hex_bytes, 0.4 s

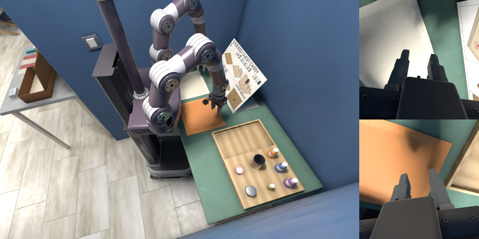R 159 855 620, 1 100 0, 67 -1 -74, 34. L 93 860 993, -1 100 1, 97 1 -26, 33. Base. Camera 973, -6 84 54, 100 7 0

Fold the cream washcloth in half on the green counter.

94038E8787FD8084DEA3B8068428898017FE829A5D800800800
